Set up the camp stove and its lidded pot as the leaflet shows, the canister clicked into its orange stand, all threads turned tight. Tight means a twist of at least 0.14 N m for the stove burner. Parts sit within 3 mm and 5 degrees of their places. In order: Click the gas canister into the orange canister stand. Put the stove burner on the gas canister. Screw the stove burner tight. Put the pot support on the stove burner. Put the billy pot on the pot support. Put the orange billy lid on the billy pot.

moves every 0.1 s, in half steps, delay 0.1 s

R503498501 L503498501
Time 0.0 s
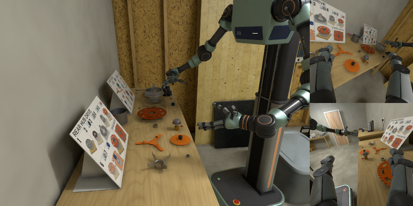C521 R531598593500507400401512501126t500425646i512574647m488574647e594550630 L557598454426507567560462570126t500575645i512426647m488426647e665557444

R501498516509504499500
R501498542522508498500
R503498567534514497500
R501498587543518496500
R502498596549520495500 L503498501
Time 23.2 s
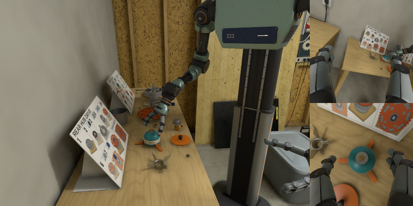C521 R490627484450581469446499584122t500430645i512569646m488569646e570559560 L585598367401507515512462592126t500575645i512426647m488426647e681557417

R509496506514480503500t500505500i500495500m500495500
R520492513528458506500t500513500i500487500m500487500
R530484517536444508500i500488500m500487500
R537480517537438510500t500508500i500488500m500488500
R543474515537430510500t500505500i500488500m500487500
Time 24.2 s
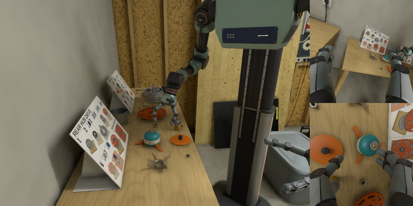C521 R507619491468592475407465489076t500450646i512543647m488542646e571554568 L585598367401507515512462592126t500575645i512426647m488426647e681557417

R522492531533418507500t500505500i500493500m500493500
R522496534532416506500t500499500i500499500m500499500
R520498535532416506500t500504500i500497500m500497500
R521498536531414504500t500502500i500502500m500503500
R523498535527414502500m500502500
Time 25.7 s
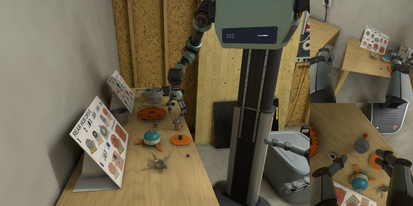C521 R527623517499600499576500435066t500458646i512541647m488540646e562539585 L585598367401507515512462592126t500575645i512426647m488426647e681557417

hold
hold
hold
R499518503t500505500i500495500m500495500
R499538503499498498500
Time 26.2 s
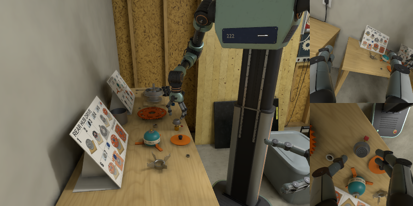C521 R527627518500600500579500438064t500459646i512540647m488540646e565542582 L585598367401507515512462592126t500575645i512426647m488426647e681557417

R498542501t500505500i500495500m500495500
R500534500t500505499i500495500m500495500
R500520500t500505499i500495500m500495500
Rt500505500i500495500m500495500
Rt500505500i500495500m500495500
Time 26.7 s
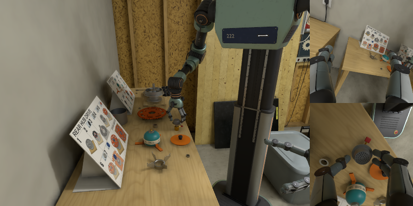C521 R527634518501600500579499439049t500467645i512532647m488532646e569546578 L585598367401507515512462592126t500575645i512426647m488426647e681557417

Rt500504500i500495500m500495500
Rt500505500i500495500m500495500
Rt500505500i500495500m500495500
Rt500505500i500495500m500495500
R501500502t500505500i500495500m500495500
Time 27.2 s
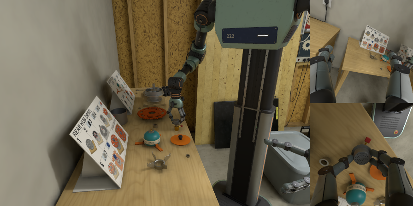C521 R527634518501600500579499439035t500473646i512526647m488525647e569546578 L585598367401507515512462592126t500575645i512426647m488426647e681557417

Rt500499500i500500499m500495500
Rt500503499i500497499m500498499
Rt500509497i500492498m500494498
Rt500513496i500491498m500494498
Rm500493498
Rt500511497
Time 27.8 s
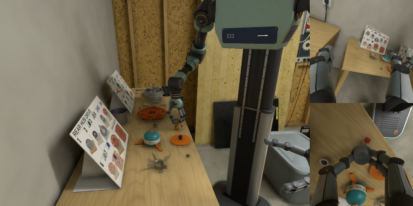C521 R527634518501600500579499439033t500474645i512525646m488523646e569546578 L585598367401507515512462592126t500575645i512426647m488426647e681557417

Ri500491498
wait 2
R501474502
R499448498
R489428490
R477420479m500492498
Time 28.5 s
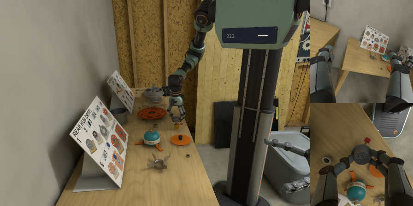C521 R527629518500600500579500439033t500475645i512525647m488523646e566543581 L585598367401507515512462592126t500575645i512426647m488426647e681557417

R455430455500498500500t500512496i500489497m500491497
R435450435t500514496i500488497m500490497
R424458425500500500500i500487497
R422458426m500490497
R423458428
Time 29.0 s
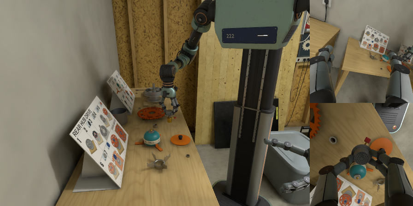C521 R513613505500600500580500440032t500475645i512525647m488523646e551547575 L585598367401507515512462592126t500575645i512426647m488426647e681557417

R423462428
R426476433
R436492441499502503500
R456512461
R479528482
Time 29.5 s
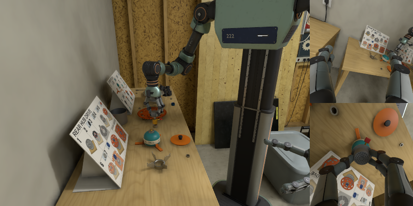C521 R493606487500600500579500439032t500475645i512525647m488523646e541558549 L585598367401507515512462592126t500575645i512426647m488426647e681557417

R492522495
hold
hold
hold
R501500502
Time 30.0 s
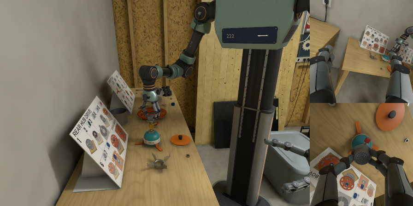C521 R490610484500600500579500439032t500475645i512525647m488523646e541560545 L585598367401507515512462592126t500575645i512426647m488426647e681557417

R500502500
R499504498
R497504499
R498506501
R500508500
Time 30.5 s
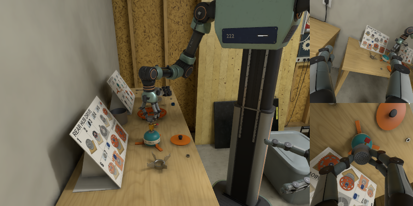C521 R489611484499600500579500439032t500475645i512525647m488523646e542560544 L585598367401507515512462592126t500575645i512426647m488426647e681557417

R500508500
R501506502
R501504502
hold
R502504503
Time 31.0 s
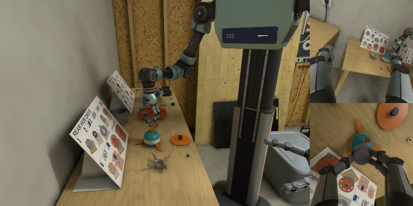C521 R489613483499600499579500439032t500475645i512525647m488523646e542560543 L585598367401507515512462592126t500575645i512426647m488426647e681557417

hold
R501498502
hold
hold
hold
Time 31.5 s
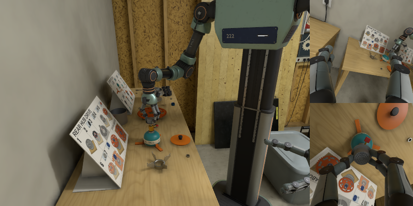C521 R489613483499600500579500439032t500475645i512525647m488523646e542561543 L585598367401507515512462592126t500575645i512426647m488426647e681557417

hold
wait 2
R500500504500510500500
R500500504500548500500
R502500503500588500500
R502500503500606500500t500513496i500489497m500491498
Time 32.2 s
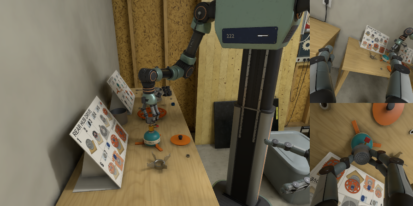C521 R489613483499600500563500422032t500475645i512525647m488523646e542560543 L585598367401507515512462592126t500575645i512426647m488426647e681557417

R502500503498612501500
R502500503498612501500
R503500501500610500500
R503500501500612500500
R503500501500612500500
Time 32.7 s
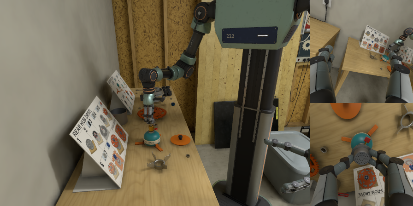C521 R489613484499600501457500410032t500475645i512525647m488523646e542561543 L585598367401507515512462592126t500575645i512426647m488426647e681557417

R502500499500612500500
R503502498500610500500
R502502499498610501500
R502502499498612501500
R502502499500612500500
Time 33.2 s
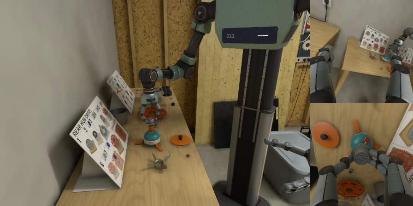C521 R490613484500600501402500480032t500475645i512525647m488523646e542561542 L585598367401507515512462592126t500575645i512426647m488426647e681557417

R501502497500612500500
R499502498500612500500
R499502498500612500500
R499502498498612501500
R497502499498612501500
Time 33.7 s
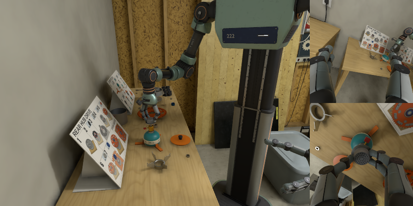C521 R490613483501600501432500574032t500475645i512525647m488523646e542561542 L585598367401507515512462592126t500575645i512426647m488426647e681557417

R498502501500612500500
R498502501500612500500
R498502501500614500500
R497502502500604500500
R498502504500568500500
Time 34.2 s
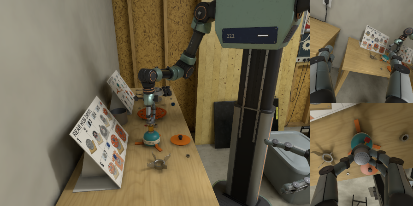C521 R490614483501600500528500596032t500475645i512525647m488523646e542561542 L585598367401507515512462592126t500575645i512426647m488426647e681557417

hold
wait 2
R499500503t500506499i500495499m500496499
R499498503t500499500i500499500m500499500
R499496503501498502500t500499500i500501500m500501500
R499496503501492502500t500498500i500503500m500503500
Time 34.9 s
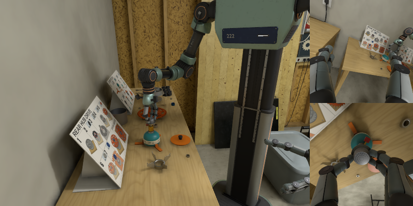C521 R489613483501600500546500589034t500473645i512526647m488524647e542561542 L585598367401507515512462592126t500575645i512426647m488426647e681557417

R501496502501454502500t500497500i500504500m500504500
R501496502500412500500t500497500
R502498503500392500500m500503500
R502498503500386500500m500503500
R502498503500388500500t500499500
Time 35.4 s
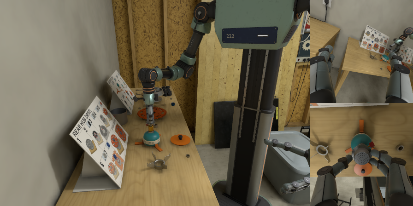C521 R489613483500600500483500599042t500470645i512530647m488528647e542561542 L585598367401507515512462592126t500575645i512426647m488426647e681557417

R501498502500388500500
R501500502500388500500
R501498502500388500500
R502498503499388498500
R502498503499386498500
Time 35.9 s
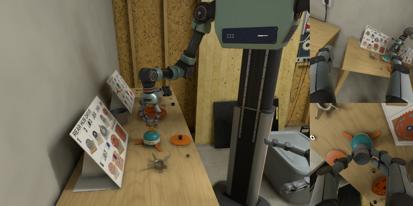C521 R489613483500600500406500535044t500469645i512530647m488530647e542561542 L585598367401507515512462592126t500575645i512426647m488426647e681557417

R500500504500388500500
R499498503498388501500
R499498503500386500500
R501498502500386500500
R500498500500388500500
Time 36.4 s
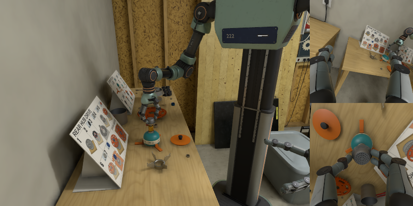C521 R489613484500600500422500437044t500469645i512530647m488530647e542560543 L585598367401507515512462592126t500575645i512426647m488426647e681557417

R499498503500386500500
R499498503500386500500
R501500502500386500500
R500500500500386500500
R500498500500386500500
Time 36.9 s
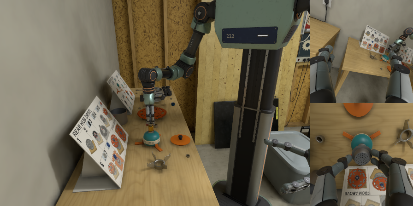C521 R489613484500600500526500403044t500469645i512530647m488530647e542560543 L585598367401507515512462592126t500575645i512426647m488426647e681557417

R500498500500386500500
R500498500500386500500
R500498500500390500500
R501498502500386500500
R503500501500386500500
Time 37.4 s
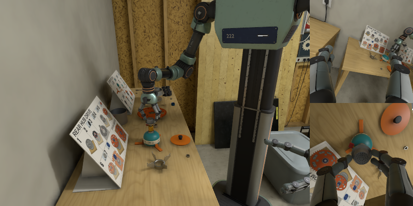C521 R489613483500600500593500464044t500469645i512530647m488530647e542560542 L585598367401507515512462592126t500575645i512426647m488426647e681557417

R503500501500388500500
R503498501500386500500
R501498502500392500500
R501498502500432500500
R501498502500476500500
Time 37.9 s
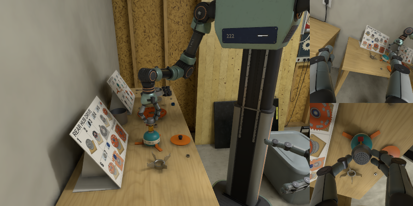C521 R489613483500600500582500558044t500469645i512530647m488530647e542561542 L585598367401507515512462592126t500575645i512426647m488426647e681557417

hold
hold
R501498502500502500500t500504500i500495500m500496500
Rt500505500m500495500
Rt500505500i500494500m500495500
R501500502t500505500i500494500m500495500
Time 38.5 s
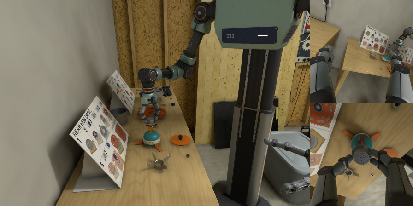C521 R489613483500600500579500561038t500472645i512527647m488527647e542561542 L585598367401507515512462592126t500575645i512426647m488426647e681557417

R501502502t500499500i500499500m500495500
R501504502500508500500t500501499i500498499m500499499
R501504502500548500500t500506498i500494498m500496499
R499502503498588501500t500512497i500491498m500493498
R499500503498610501500t500515496i500490497m500491497
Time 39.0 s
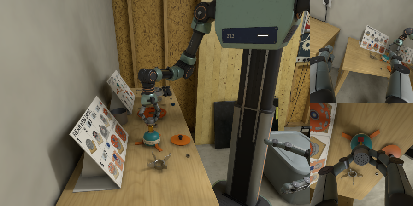C521 R489614483500600500591500541034t500474645i512524647m488524646e542561542 L585598367401507515512462592126t500575645i512426647m488426647e681557417

R500500504500612500500i500489497
R502500503500614500500
R502500503500612500500m500491498
R502500503500612500500
R502500503500614500500
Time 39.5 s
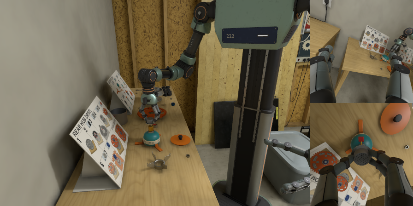C521 R489614483500600500575500434032t500475645i512524646m488523646e542560543 L585598367401507515512462592126t500575645i512426647m488426647e681557417

R504500502500614500500
R504500502500614500500
R504500502500614500500
R504500502500614500500
R504500502500612500500
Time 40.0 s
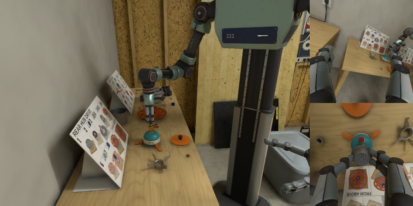C521 R489614484500600500492500400032t500475645i512524646m488523646e542561543 L585598367401507515512462592126t500575645i512426647m488426647e681557417

R504500500500614500500
R504500500500616500500
R504500500500614500500
R502500499498614501500
R502500499500614500500
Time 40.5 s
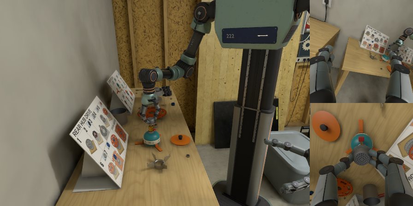C521 R490614484500600500410500457032t500475645i512524646m488524646e542561543 L585598367401507515512462592126t500575645i512426647m488426647e681557417

R502500499500614500500
R501500497500612500500
R501500497498614501500
R501500497498614501500
R500500500500614500500
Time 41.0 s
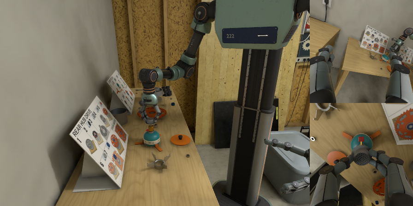C521 R490614483500600500418500557032t500475645i512524646m488524646e543561542 L585598367401507515512462592126t500575645i512426647m488426647e681557417

R499500498500614500500
R499500498500616500500
R498500501500614500500
R498500501498614501500
R498500501498604501500
